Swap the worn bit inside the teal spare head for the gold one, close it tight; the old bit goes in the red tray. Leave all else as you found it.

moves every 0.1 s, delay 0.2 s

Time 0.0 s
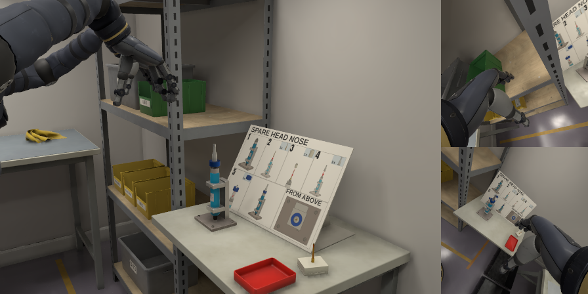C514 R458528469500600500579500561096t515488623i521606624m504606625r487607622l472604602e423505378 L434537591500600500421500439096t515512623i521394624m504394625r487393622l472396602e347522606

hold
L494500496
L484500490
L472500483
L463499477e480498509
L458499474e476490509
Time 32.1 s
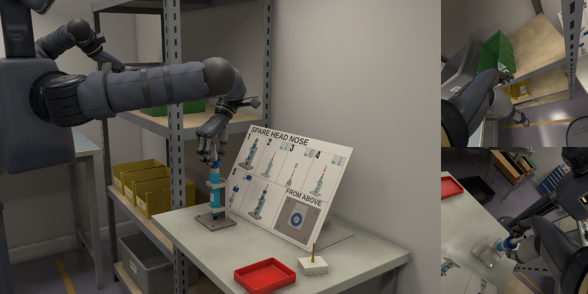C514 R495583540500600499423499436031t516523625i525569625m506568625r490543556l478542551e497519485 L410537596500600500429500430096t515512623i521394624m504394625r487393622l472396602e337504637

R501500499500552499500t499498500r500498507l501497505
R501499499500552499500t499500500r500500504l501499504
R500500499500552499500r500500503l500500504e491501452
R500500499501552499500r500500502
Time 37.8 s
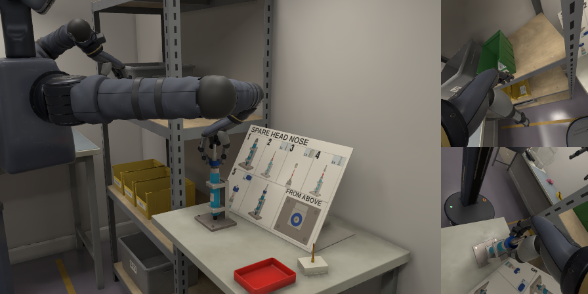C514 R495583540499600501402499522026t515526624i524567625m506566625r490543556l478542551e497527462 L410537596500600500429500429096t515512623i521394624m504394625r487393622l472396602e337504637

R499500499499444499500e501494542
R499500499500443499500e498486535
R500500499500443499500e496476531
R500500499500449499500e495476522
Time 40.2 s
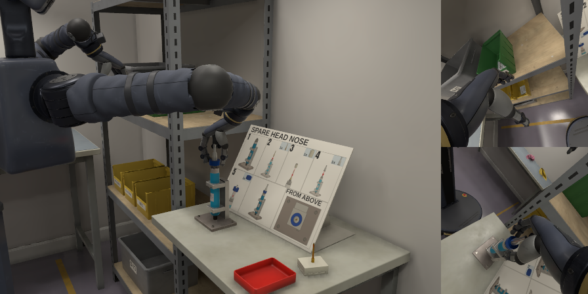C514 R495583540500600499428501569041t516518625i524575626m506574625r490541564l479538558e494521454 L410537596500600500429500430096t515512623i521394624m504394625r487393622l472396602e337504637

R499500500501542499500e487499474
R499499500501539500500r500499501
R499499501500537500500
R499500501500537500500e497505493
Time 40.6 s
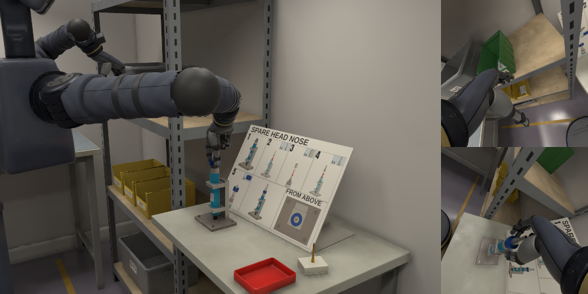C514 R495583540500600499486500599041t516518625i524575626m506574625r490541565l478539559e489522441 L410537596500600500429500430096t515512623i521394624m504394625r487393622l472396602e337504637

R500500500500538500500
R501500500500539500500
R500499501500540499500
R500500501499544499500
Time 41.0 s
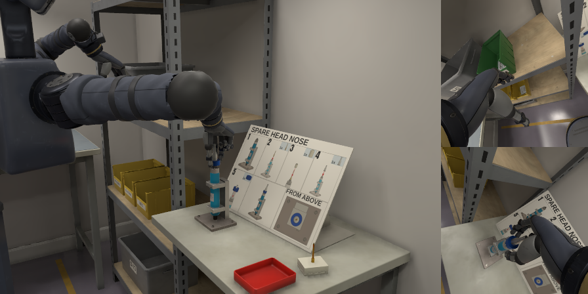C514 R495583540499600500541501591041t516518625i524575626m506574625r490540566l478539559e487523437 L410537596500600500429500430096t515512623i521394624m504394625r487393622l472396602e337504637

R500500501499547500500
R501500501500550500500
R500500500499551500500e516488554
R500500500499551500500
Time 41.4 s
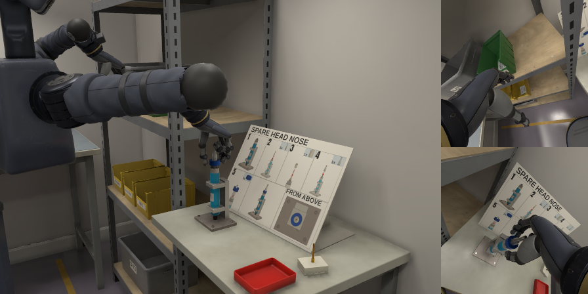C514 R495583540499600500588501547041t516518625i524575626m506574625r490540566l478539559e492520448 L410537596500600500429500429096t515512623i521394624m504394625r487393622l472396602e337504637

R500500500499548499500e508491553
R499501500498531499500
hold
hold
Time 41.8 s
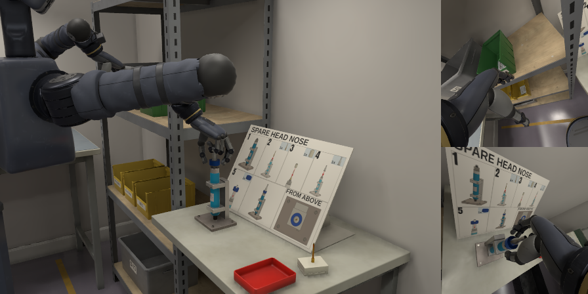C514 R495583540500600501598500479041t516518625i524575626m506574625r490540566l478539559e497516469 L410537596500600500429500429096t515512623i521394624m504394625r487393622l472396602e337503637

hold
hold
hold
hold
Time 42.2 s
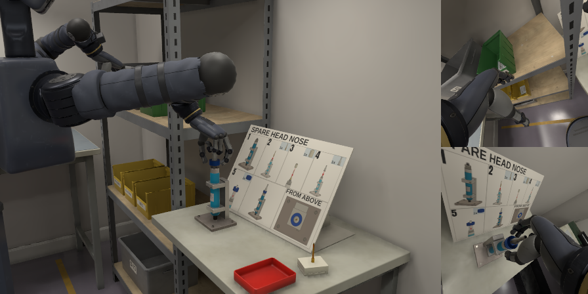C514 R495583540500600500597500475041t516518625i524575626m506574625r490540566l478539559e497516473 L410537596500600500429500430096t515512623i521394624m504394625r487393622l472396602e337503637

R500500501
hold
hold
hold
Rt499506500i500494500m500495500
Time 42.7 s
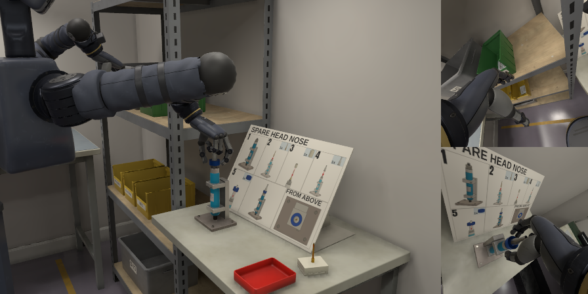C514 R495583540500600500597500475041t516518625i524575626m506574625r490540566l478539559e497516473 L410537596500600500429500429096t515512623i521394624m504394625r487393622l472396602e337503637

hold
Rt500506500i500494500m500495500
Rt500506500i500494500m500495500
Rt500506500i500494500m500495500
Rt500502499i499498499m500499500
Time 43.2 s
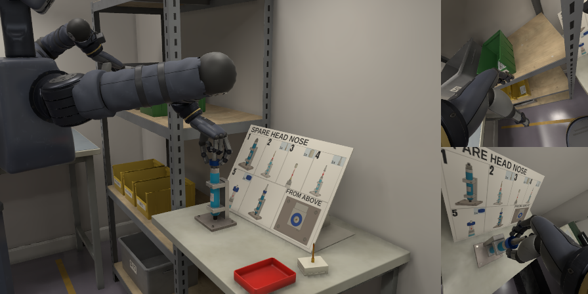C514 R495583540500600500597500475029t515525625i524568626m506569625r490540566l478539559e497516473 L410537596500600500429500429096t515512623i521394624m504394625r487393622l472396602e337503637

Rt501507498i499497499m500498499r500500499
Rt501513496i499494498m500496498r500500497l501500497
Rt501516496i499492498m500494498
Rm500494498r500500497
R500499500500488501500i498492498m500493498r500500497l501501498
R500499500500466501500l501501498
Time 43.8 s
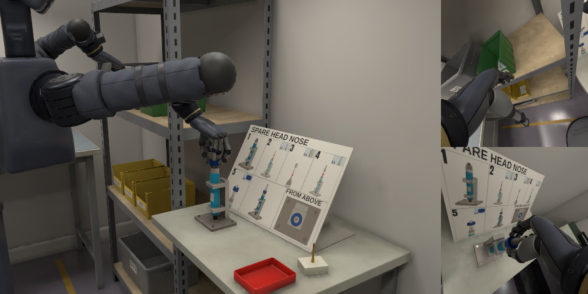C514 R495583540500600500597500475026t515527624i524567625m506568625r490540563l479539557e497516473 L410537596500600500429500430096t515512623i521394624m504394625r487393622l472396602e337503637

R500500499501450500500r500500497l500500498
R500500499501444500500t502515496i499492498r500500497l500500498e486510439
R500499500501446500500
R499499500501450500500t500515496r500501498l500501498
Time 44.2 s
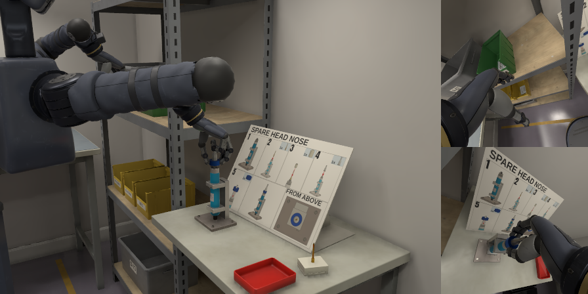C514 R495583540500600499596501528025t515527624i524567625m506567625r490540560l479540554e495518461 L410537596500600500429500430096t515512623i521394624m504394625r487393622l472396602e337503637

R499500500501454501500
R500500500501458501500
R500500500501461500500r499501499l500501499
R500500500500462500500
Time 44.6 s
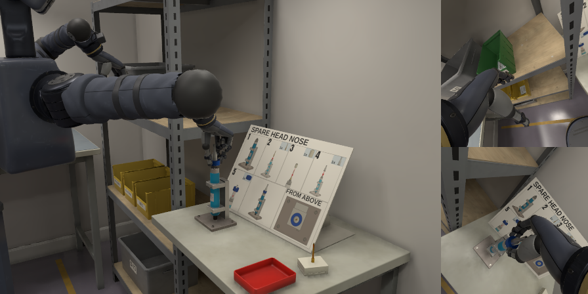C514 R495583540499600499553501585025t515527624i524567625m506567625r490540558l479541552e489523441 L410537596500600500429500430096t515512623i521394624m504394625r487393622l472396602e337503637

R500500501500462500500e501497502
R500500501501462500500r500501499
R500499501501462500500
R500500501500458500500e511509519
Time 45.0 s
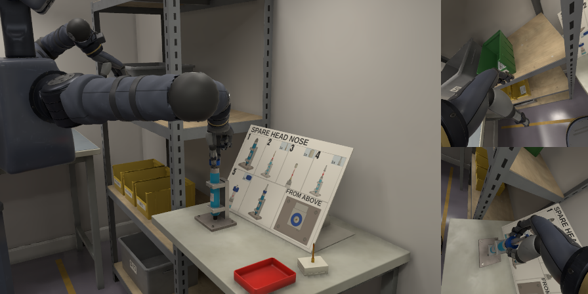C514 R495583540499600499500501600025t515526624i524566625m506567625r490541557l478542552e487524438 L410537596500600500429500429096t515512623i521394624m504394625r487393622l472396602e337504637

R499500501500453500500e514515526
R499500501500448501500
R499500501500445501500
R499500501500443500500e515501550
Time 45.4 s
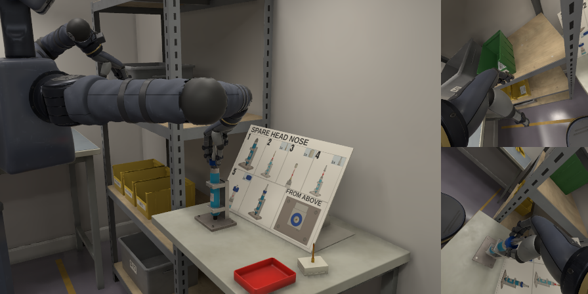C514 R495583540500600500440500580025t516526625i524566625m506567625r490542556l478542551e491527446 L410537596500600500429500430096t515512623i521394624m504394625r487393622l472396602e337504637

R499500501500443500500
R499500501499443500500e508493552
R499500500499443500500
R499499500499443499500t498515496i499493498m500495498r500501499e502494545
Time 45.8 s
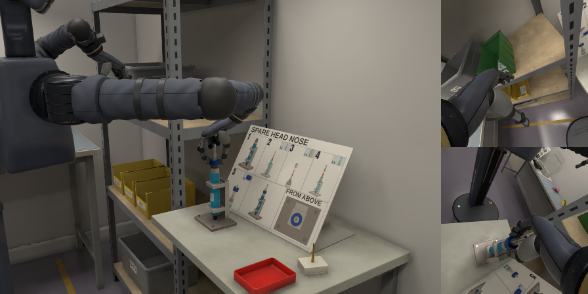C514 R495583540499600501401499510025t516526625i524566625m506566625r490542556l478542551e497528465 L410537596500600500429500430096t515512623i521394624m504394625r487393622l472396602e337503637

R499500501499443499500e499489539
R499500501499443499500e497480536
R499499500499443499500e495475528
R499499500499459499500e495479518
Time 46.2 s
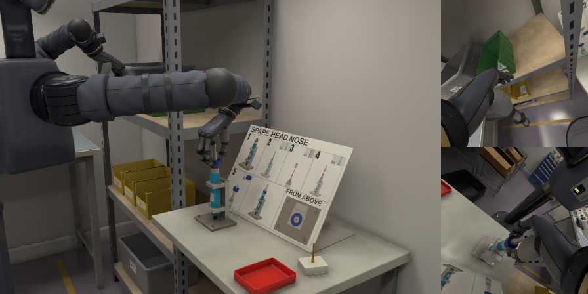C514 R495583540499600501426500433025t516527624i524567625m506567625r490543556l478542551e498524483 L410537596500600500429500430096t515512623i521394624m504394625r487393622l472396602e337504637

R499499500498482499500
hold
hold
R499499500500502500500t497513496
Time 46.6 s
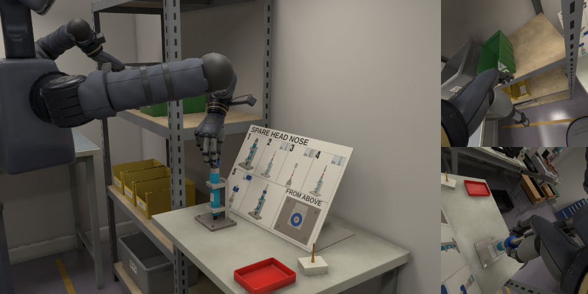C514 R495583540499600500464500407025t516527624i524567625m506567625r490543556l478542551e496517491 L410537596500600500429500430096t515512623i521394624m504394625r487393622l472396602e337504637

R499498500500507500500t499506499i500497499m500498499
R499498500500524499500t501500500i500501500m500501500
R499499500499541499500t501498500i500502500m500502500
R499499500499549500500t501497500i499503500m500503500e502503480
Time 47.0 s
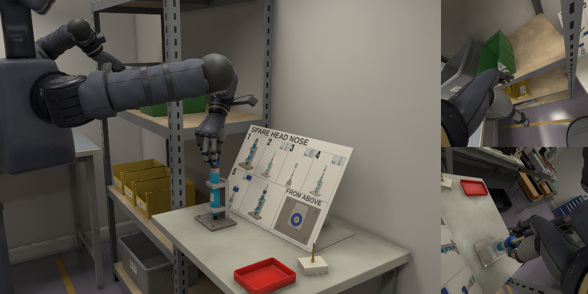C514 R495583540499600500460500408026t515527624i524567625m506567625r490543556l478542551e496517490 L410537596500600500429500430096t515512623i521394624m504394625r487393622l472396602e337504637

R500499499500551500500t500496500i500503500m500504500
R500499498500551499500t500494500i500505500m500505500r500498502l500499502
R500500498500551500500t499495500i500504500m500504500r500498506l500499503e500503462
R501500499500551500500t499497500r500500505l501497504
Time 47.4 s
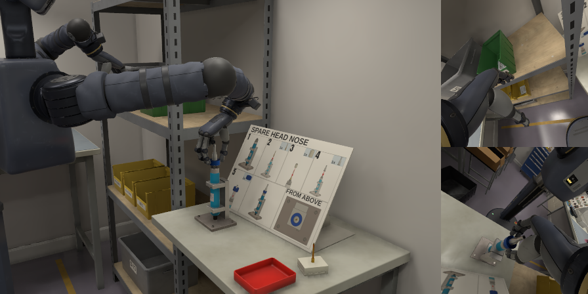C514 R495582541500600500408500462034t516522625i524571626m506571625r490543556l478542551e497519482 L410537596500600500429500429096t515512623i521394624m504394625r487393622l472396602e337504637

R501500499500551500500r500499503l501499505
R499500499500551500500r500500502e491501453
R499500499500551500500r500500502l500500503
R500500499500551500500r500500502
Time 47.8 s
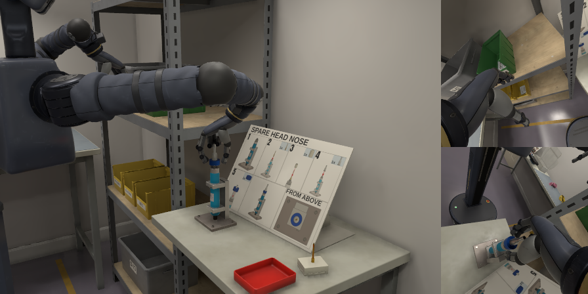C514 R495583541500600499407500536042t515518625i524575626m506575625r490541561l479539557e497521465 L410537596500600500429500430096t515512623i521394624m504394625r487393622l472396602e337504637

R500500499500551499500r500500502l500500502e485501460
R499500499500547499500t500501500r500500502
R499500500501542499500r500500502
R499500500501539500500
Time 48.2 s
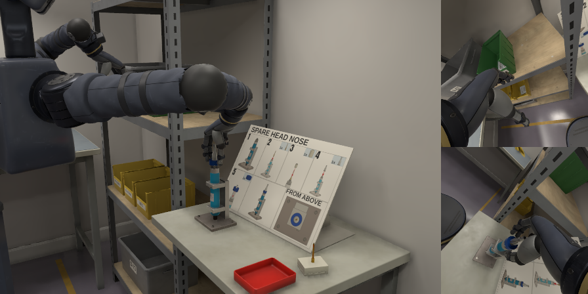C514 R495583540499600499456501590042t515518625i524575626m506575625r490541564l478539559e491521447 L410537596500600500429500430096t515512623i521394624m504394625r487393622l472396602e337503637

R499500500500537500500
R499500500500536500500e496504492
R499500500500537500500
R500500500500539500500
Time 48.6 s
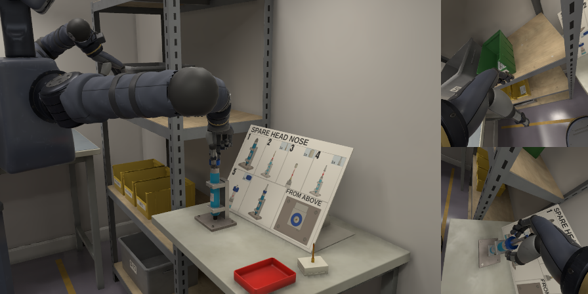C514 R495583540499600500512501599041t515519625i524575626m506575625r490541566l478539560e487522438 L410537596500600500429500429096t515512623i521394624m504394625r487393622l472396602e337503637

R500499501499540499500
R500500501499544499500
R501500501500547500500
R501500501500550500500
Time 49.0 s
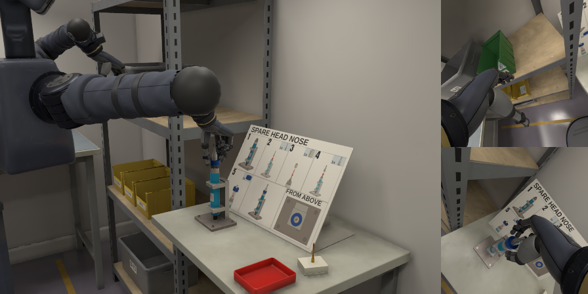C514 R495583540499600500565501576041t515519625i524575626m506575625r490541566l478539560e489521440 L410537596500600500429500430096t515512623i521394624m504394625r487393622l472396602e337504637

R500500500499551500500e515484556
R500500500498551500500
R500500500498549499500
R499500500499533499500
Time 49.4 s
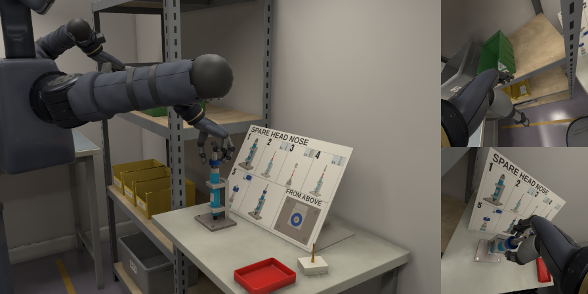C514 R495583540499600501599501513041t515519625i524575626m506575625r490541566l478539560e495516459 L410537596500600500429500429096t515512623i521394624m504394625r487393622l472396602e337504637

R499500500499513500500
hold
hold
hold
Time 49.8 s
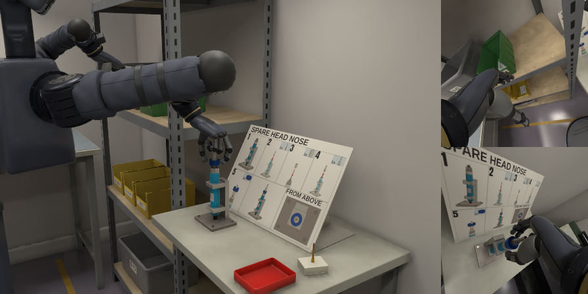C514 R495582541500600500597500475041t515519625i524575626m506575625r490541566l478539560e497515473 L410537596500600500429500430096t515512623i521394624m504394625r487393622l472396602e337504637

hold
Rt500506500i500494500m500495500
hold
R500500499i500494500m500495500
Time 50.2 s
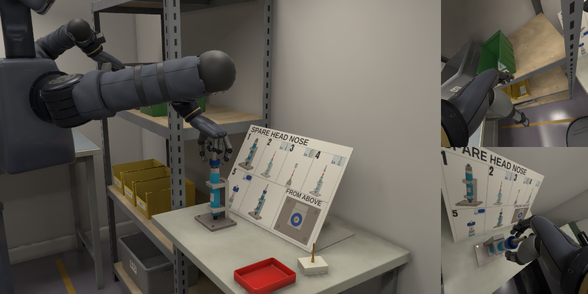C514 R495583540500600500597500475041t515519625i524574626m506575625r490541566l478539560e497515473 L410537596500600500429500430096t515512623i521394624m504394625r487393622l472396602e337504637

Rt500505500i500494500m500495500
Rt500505500i500494500m500495500
Rt500501500i499498500m500499500
Rt500506498i499497499m500498499l500500499
Rt501512497i499494498m500496498r500500497l501500497
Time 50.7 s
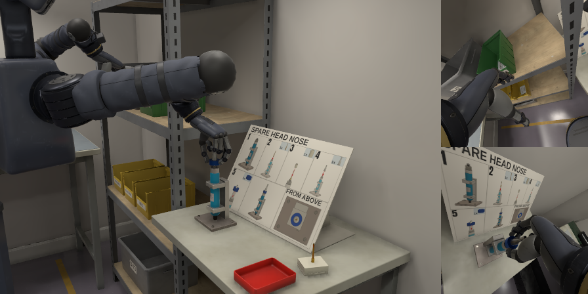C514 R495582540500600500597500475028t515525625i524567626m506568626r490541566l478539560e497515473 L410537596500600500429500430096t515512623i521394624m504394625r487393622l472396602e337504637

Rt501515496i499492498m500494498
Ri499492498m500494498r500500497
R500500500500490500500t500515497i499491498m500493498r500500497l501500498e499497491
R500500500500469500500l500500498
R500500499500453501500r500500497l500500498
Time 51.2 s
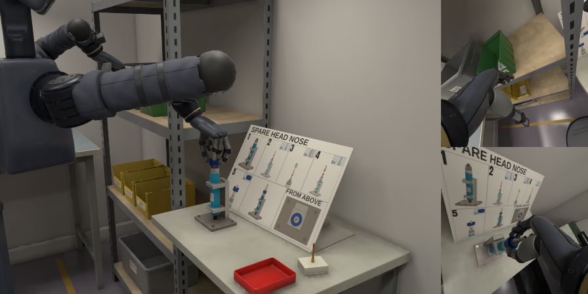C514 R495583540500600500597500477026t516527624i524567626m506568625r490541562l479539557e497515473 L410537596500600500429500429096t515512623i521394624m504394625r487393622l472396602e337504637

R500500499501447501500t502515496r500500497l500500498e488512441
R500500499501448500500
R500500500501450500500r500501497l500501498
R500500500501453500500
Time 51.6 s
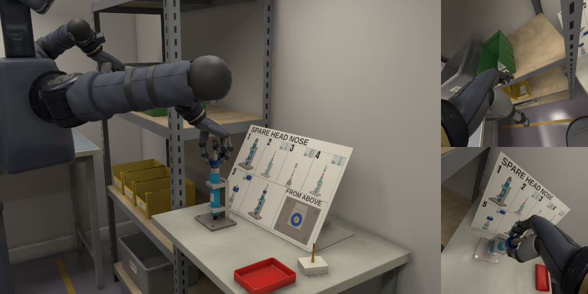C514 R495583540499600499590501543026t515527625i525566626m506568625r490540559l479539554e494517456 L410537596500600500429500430096t515512623i521394624m504394625r487393622l472396602e337504637

R500500500501457500500e487507473
R500501500501460501500t500515496r499501499l500501499
R500501500500462501500
R500500500501463500500
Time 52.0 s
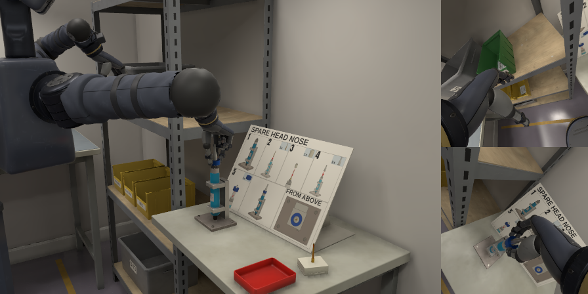C514 R495583540500600499544501590026t516527625i525566626m506568625r490541557l479540552e488522439 L410537596500600500429500429096t515512623i521394624m504394625r487393622l472396602e337504637

R500500500501463500500
R500500501501461500500e507505512
R500500501500458500500e511512518
R500500501500455500500
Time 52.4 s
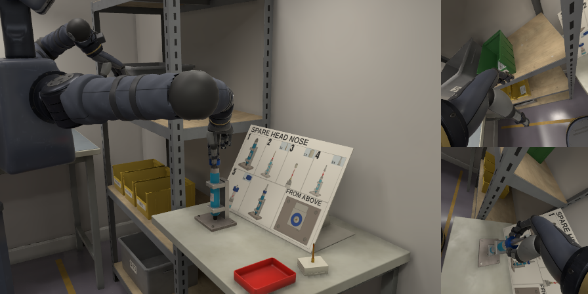C514 R495583540499600499490500600026t515526625i525566626m506567625r490542556l478541552e488523438 L410537596500600500429500430096t515512623i521394624m504394625r487393622l472396602e337504637

R500501501500451500500
R500500501500447500500
R499500501500446501500e515500547
R499500501500448501500
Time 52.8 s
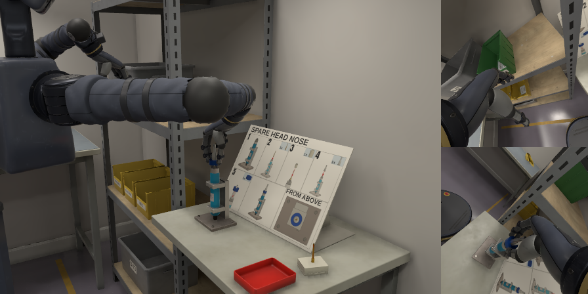C514 R495583540500600500430500571026t516526625i525566626m507567625r490542556l478541552e493526448 L410537596500600500429500430096t515512623i521394624m504394625r487393622l472396602e337503637

R499499501500460500500
R499498501499474500500
R499497501499487499500
hold
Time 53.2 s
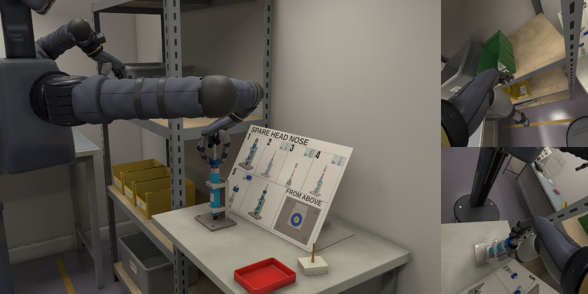C514 R495582540499600501401499514026t516526625i525566626m507567625r490542556l478541552e497527465 L410537596500600500429500430096t515512623i521394624m504394625r487393622l472396602e337504637

hold
hold
R500491499499502500500
R500482499499505500500e498490493
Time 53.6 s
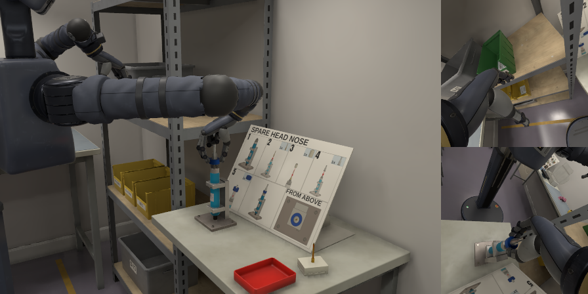C514 R495582540499600500400499507026t515526625i525566626m507567625r490542556l478541552e498527469 L410537596500600500429500430096t515512623i521394624m504394625r487393622l472396602e337504637

R500477499500508499500
R500476499500509499500
R500475500500510500500t503515496r500501499l500501499
R500477498500511500500
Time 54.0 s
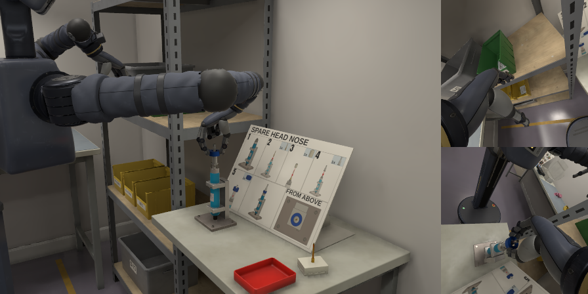C514 R495574540500600500401500515026t514526625i525566626m507568625r490542556l478541552e497524467 L410537596500600500429500429096t515512623i521394624m504394625r487393622l472396602e337504637

R496483487500511500500
R491489474500512500500
R487498461500513500500
R485505453500513500500
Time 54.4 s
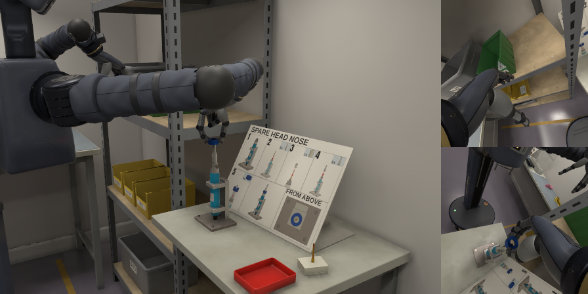C514 R494566537500600500405500531026t516526625i525566626m507567625r490543556l478542551e496522461 L410537597500600500429500429096t515512623i521394624m504394625r487393622l472396602e337504637

R485514451500514501500
R486522456500514501500
R489533466499514500500
R492542476499515500500
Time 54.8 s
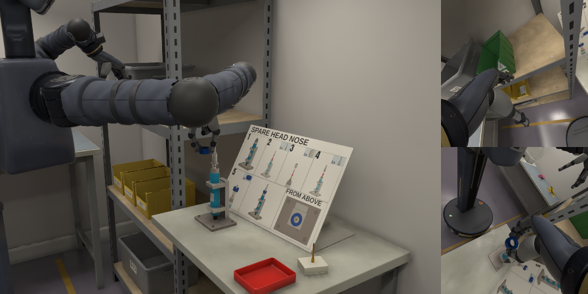C514 R488570517500600500413500550026t516526625i525566626m507567625r490543556l478542551e487526438 L410537596500600500429500430096t515512623i521394624m504394625r487393622l472396602e337504637

R496549487500514501500
R498552495500513501500
R499553499500512500500
R500552500500511499500
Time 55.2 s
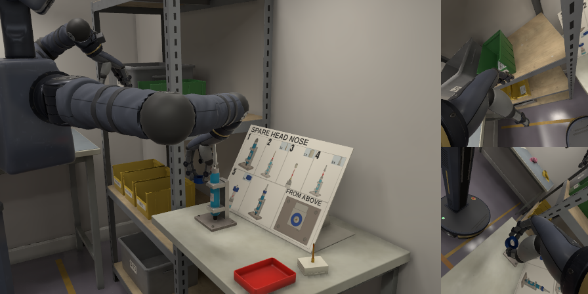C514 R485588508499600500426500567026t516526625i525566626m507567625r490543556l478542551e477531423 L410537596500600500429500429096t515512623i521394624m504394625r487393622l472396602e337504637

R500552500500511499500
R500552500500511500500
R500547500501511500500
R500540500501509499500
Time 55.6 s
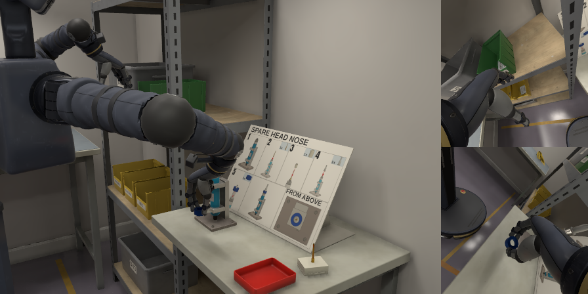C514 R485611508499600499438500579026t516526625i525566626m507567625r490543556l478542551e477532423 L410537596500600500429500429096t515512623i521394624m504394625r487393622l472396602e337504637

R500529500500505499500e507502508
R499518500500503500500e507500507
R500511500
R500508500
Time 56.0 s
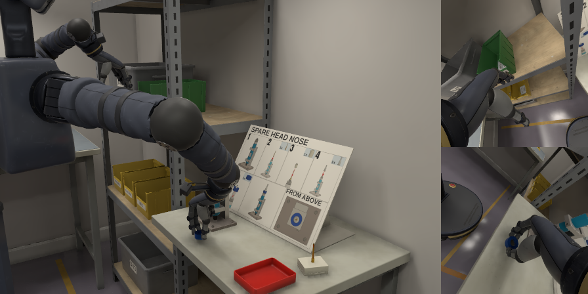C514 R485627508499600499447500585026t516526625i525566626m507567625r490543556l478542551e480534427 L410537596500600500429500430096t515512623i521394624m504394625r487393622l472396602e337503637

R500505500
hold
R500500500500500499500
hold
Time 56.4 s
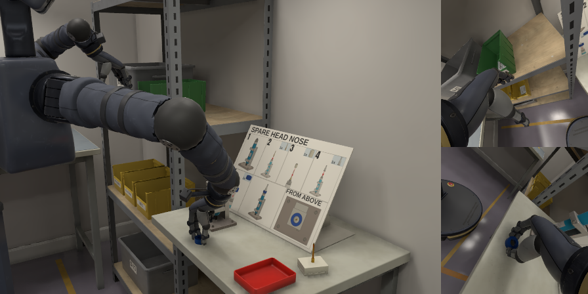C514 R485630508499600500448500585026t516526625i525566626m507567625r490543556l478542551e482535429 L410537596500600500429500430096t515512623i521394624m504394625r487393622l472396602e337503637

hold
Rt501511497i499494498m499495498
Rt500504499i499498499m500498499
Rt500499500i500501500m500501500
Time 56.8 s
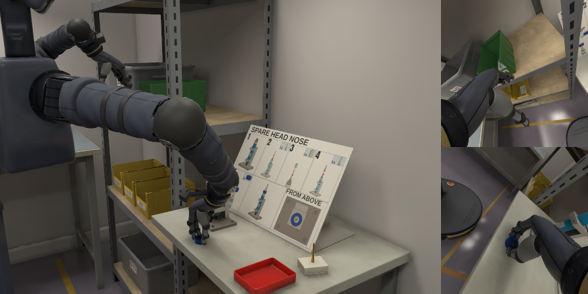C514 R485630508500600500448500585026t516526625i525566626m507567625r490543556l478542551e482535429 L410537596500600500429500429096t515512623i521394624m504394625r487393622l472396602e337503637

Rt500498500i500502500m501502500
Rt500497500i500503500m500504500
Rt500496500i500504500m500504500
Rt500494500i500508500m500506500r500499504l501498503
Rm500504500l501497504
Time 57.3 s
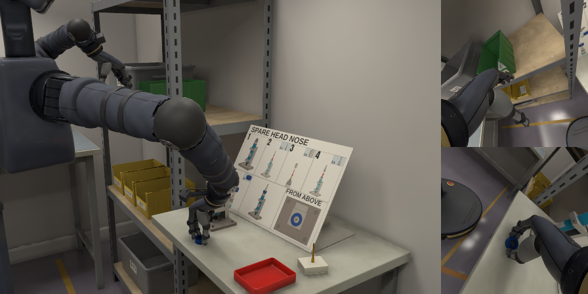C514 R485630508500600500448500585031t516523625i525568626m507570625r490543556l478542551e482535429 L410537596500600500429500429096t515512623i521394624m504394625r487393622l472396602e337503637

Rt500498500i499503500r500498507l500499504
Rr500499504l500499502
R500498500l500500502
R500488500r500500502
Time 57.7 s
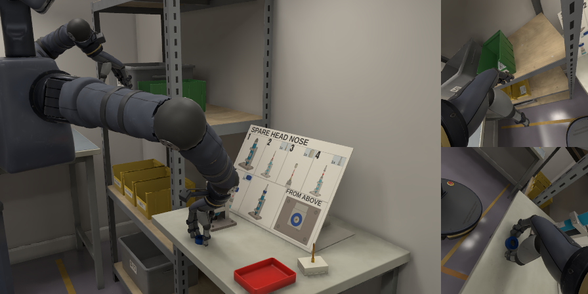C514 R485630508500600500448500585043t515518625i524576626m507575625r490541560l478540555e482535429 L410537596500600500429500429096t515512623i521394624m504394625r487393622l472396602e337503637

R500476500r500500502l501500502
R500465500r500500502
R500459500500501500500r500500502l500500502
R500459500500507500500l500500502
